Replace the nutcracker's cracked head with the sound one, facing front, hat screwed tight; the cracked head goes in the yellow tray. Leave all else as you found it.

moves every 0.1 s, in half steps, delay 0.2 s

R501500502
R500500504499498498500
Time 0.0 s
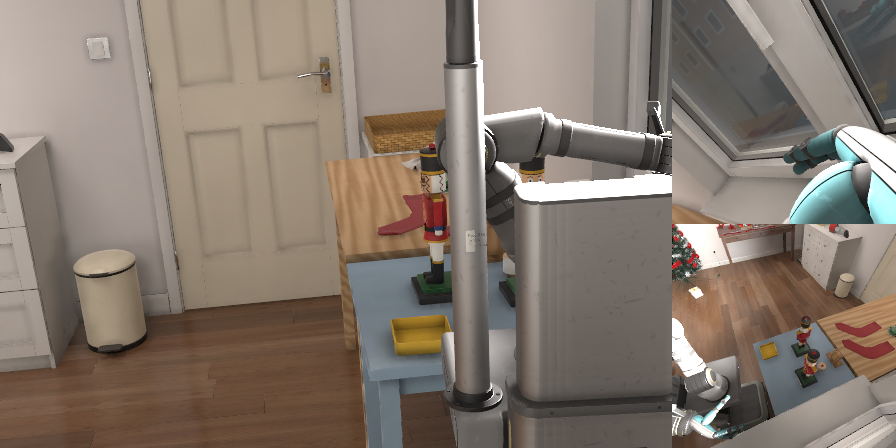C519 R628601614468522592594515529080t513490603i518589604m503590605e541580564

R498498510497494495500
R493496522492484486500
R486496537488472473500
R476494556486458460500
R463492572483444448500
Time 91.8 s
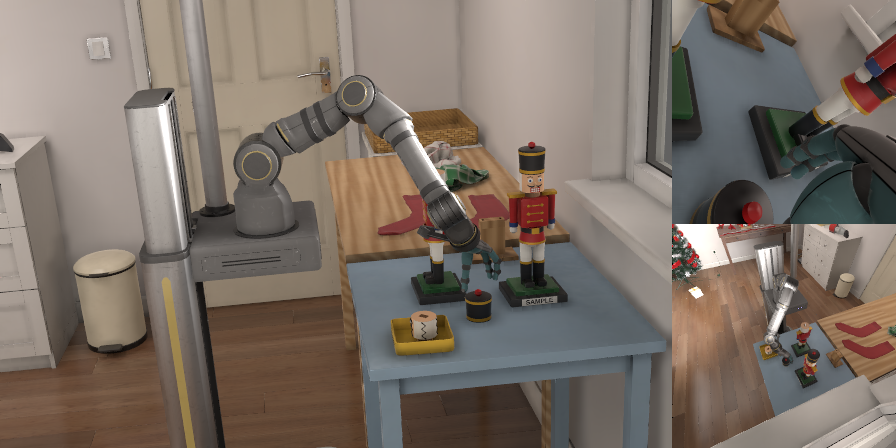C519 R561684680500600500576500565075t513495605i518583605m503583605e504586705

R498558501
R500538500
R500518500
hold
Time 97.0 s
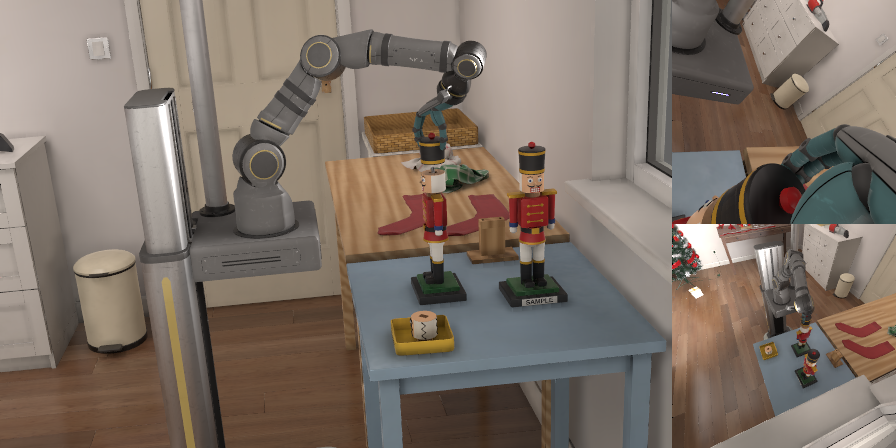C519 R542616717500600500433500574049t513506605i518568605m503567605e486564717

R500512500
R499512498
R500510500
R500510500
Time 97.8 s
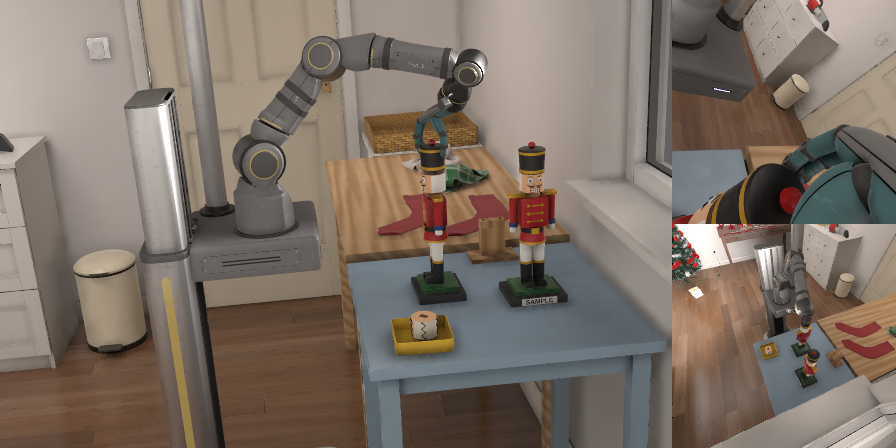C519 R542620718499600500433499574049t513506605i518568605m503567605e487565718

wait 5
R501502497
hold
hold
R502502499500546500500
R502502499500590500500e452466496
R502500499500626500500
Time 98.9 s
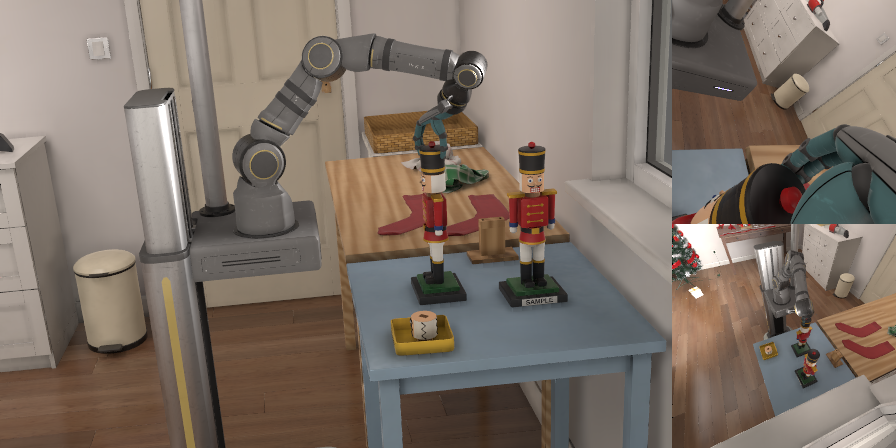C519 R542621718499600500433499574049t513506605i518568605m503567605e487565718

R504500498500634500500
R504500498500638500500
R503500496502636499500
R503502496502636499500
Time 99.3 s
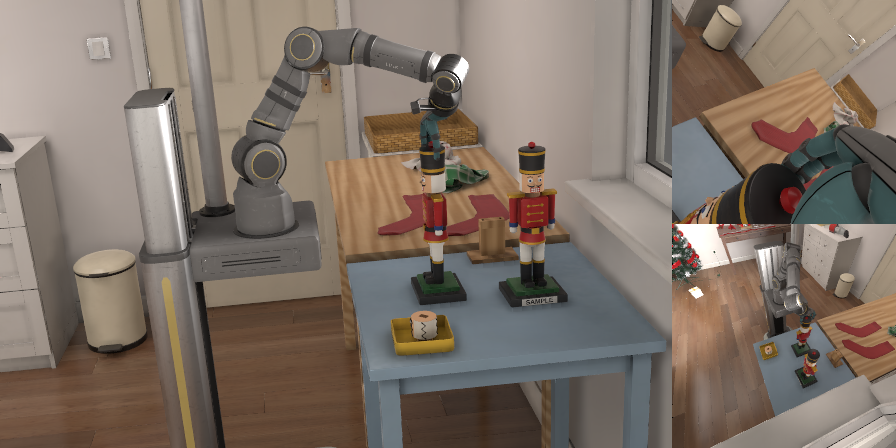C519 R542621718500600500499500600049t513506605i518568605m503567605e471555715

R502502495500634500500
R502502495500624500500
R502502495500614500500
R503502496499604498500
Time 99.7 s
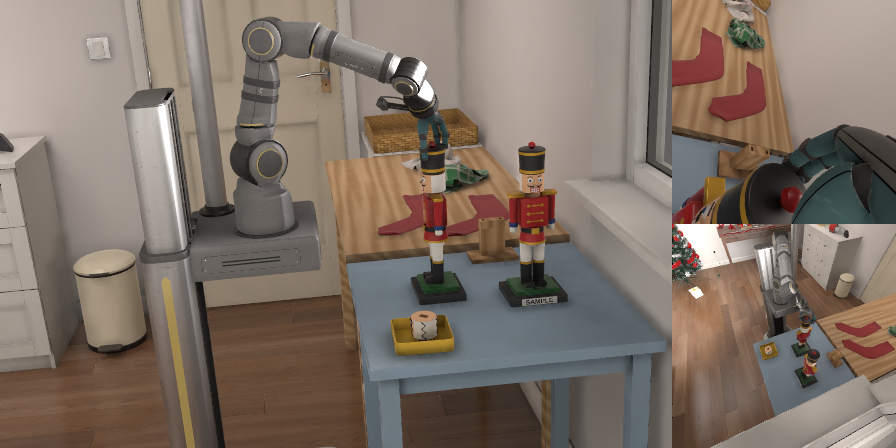C519 R542621718500600501566500575049t512506605i518568605m503568605e454551708

R503500496499600498500
R503502496499598498500
R503502496500600500500
R503502496498606501500
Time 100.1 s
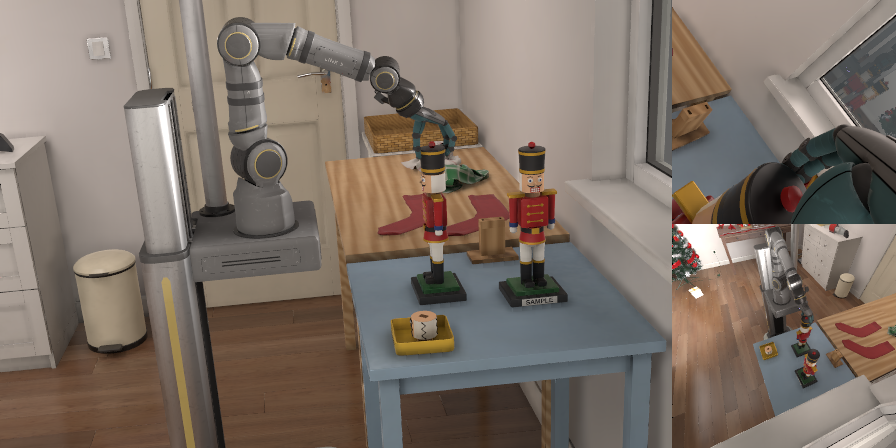C519 R543621718500600501598500519049t513506605i518568605m503568605e443550705

R502502495498612501500
R502502495497622499500
R502502495497630499500
R502502495497636499500
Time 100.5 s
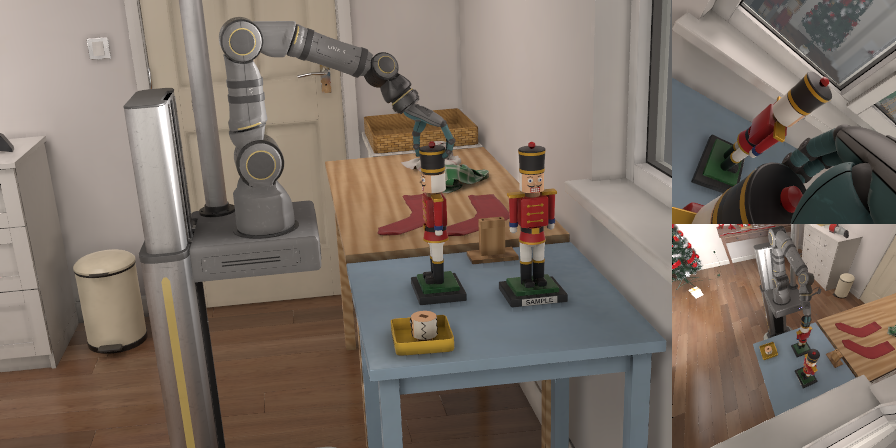C519 R543621717500600501591500458049t513506604i518568605m503568605e445550710

R500502496498636501500
R500502496498636501500
R498502496498636501500
R498502496499638503500
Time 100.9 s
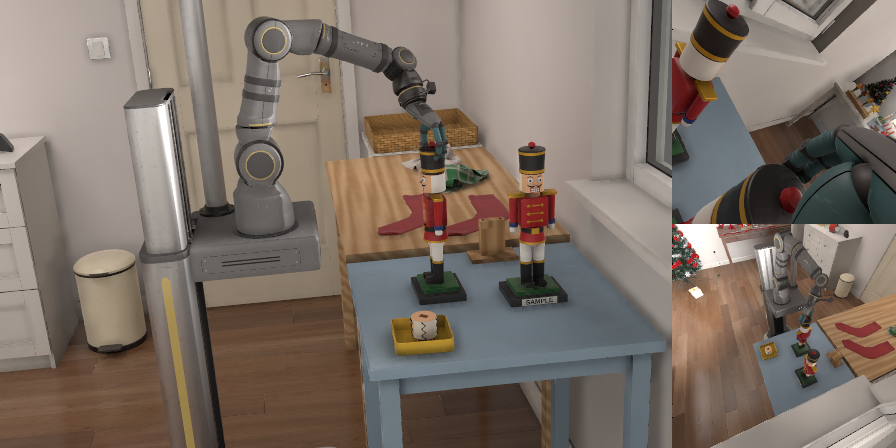C519 R543621717501600500534499406049t512506604i518568605m503567605e460552714

R498502496499624503500
R499502498499582503500
hold
Rt504523497m502491498
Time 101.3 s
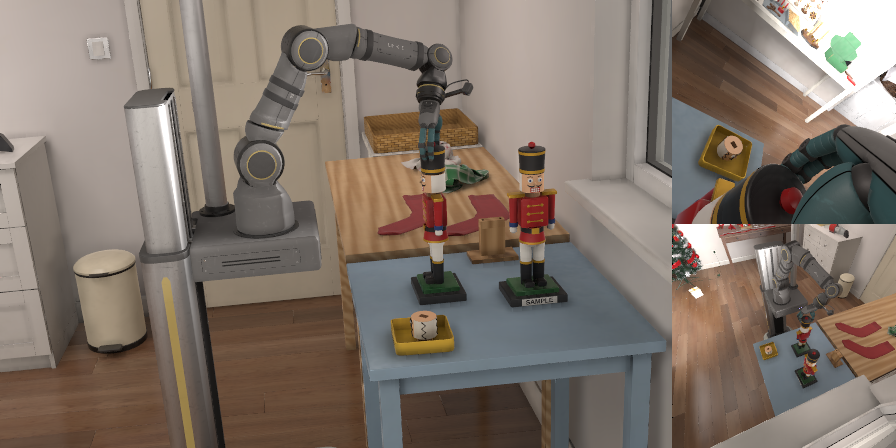C519 R542621717501600499456500410049t512505604i518568605m503567605e478559718

R501502497501502502500
hold
Rt502516499i499491499m500494499
R503502496503500501500t500504500i500498500m500499500
Rt500499500i500501500m499501500
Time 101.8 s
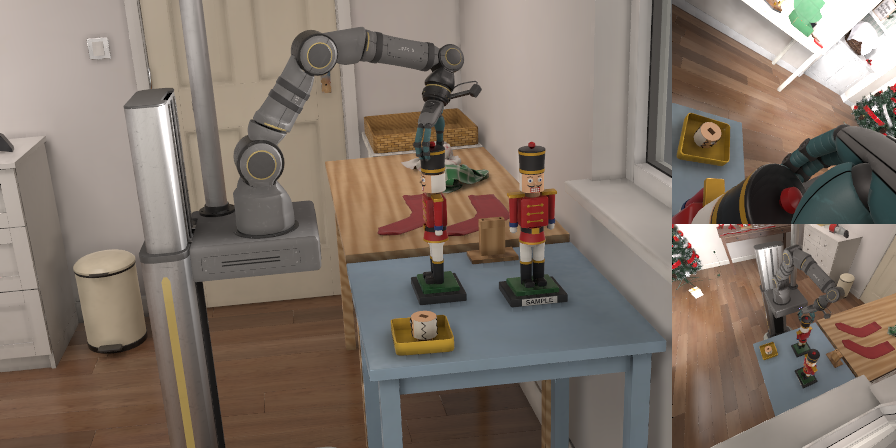C519 R542621717500600499441499419049t512505604i518567605m504567605e481561718

Rt500499500i500502500m500501500
Rt500499500i500502500m500502500
Rt500498500i500503500m500503500
Rt501496500i500507500m500508500
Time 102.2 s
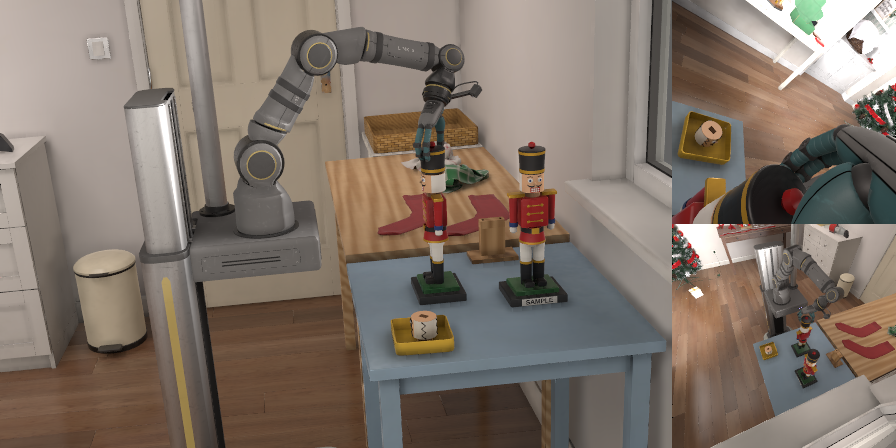C519 R542621717501600500441500419053t511503604i518569605m503569605e481561718

R499498498t501497500i500506500m500506500
Rt501500500
R500500500500468500500t501502500
R500500500500424500500
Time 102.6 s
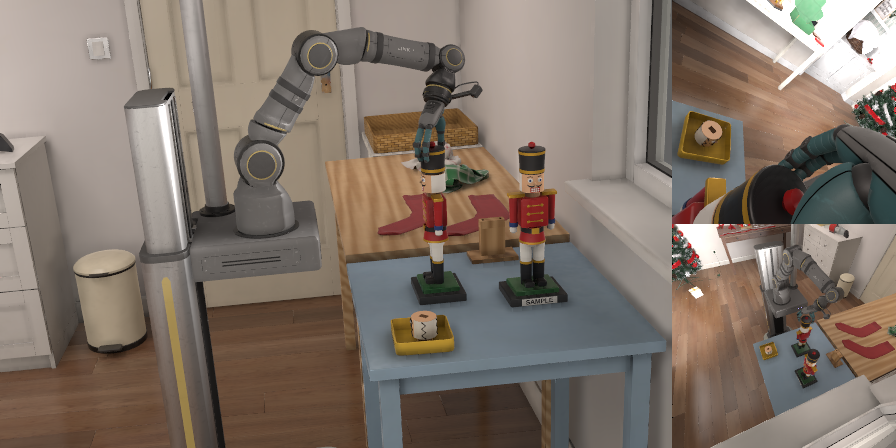C519 R542621717500600500441500419063t512500604i518576606m503576605e481561718

R501500502501386502500
R501498502500370500500
R501498502500366500500
R501498502500364500500
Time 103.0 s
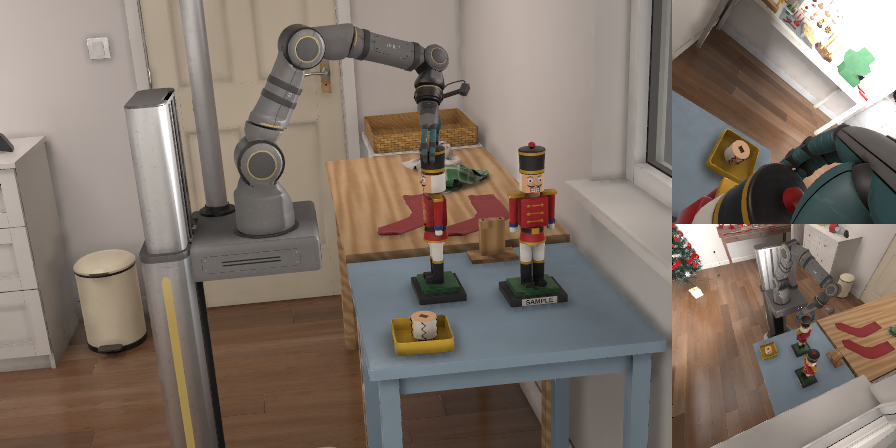C519 R542621717500600500483500401062t513502604i518576606m503576605e475557717

R500500500500364500500
R501500502500366500500
R500500500500372500500
R500498500500378500500
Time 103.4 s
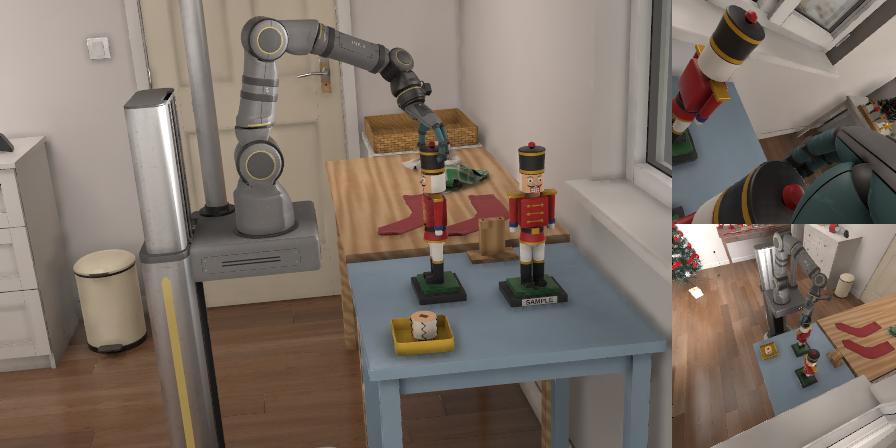C519 R542621717500600500561500421061t513502604i518576606m503576605e456551713

R502498499502386499500
R502498499502394499500
R504498498500400500500
R503498496500400500500
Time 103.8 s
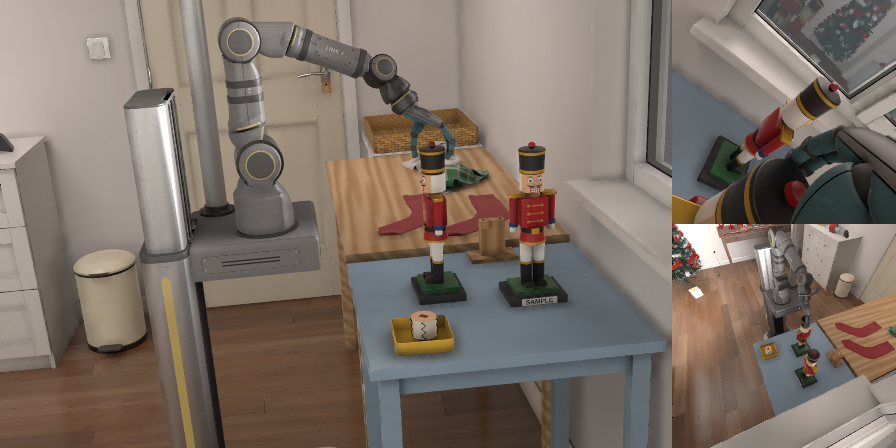C519 R542622718499600500598501482061t513502604i518576606m503576605e443550709

R501500497500398500500
R501500497500394500500
R502498499502386499500
R503496501501376497500
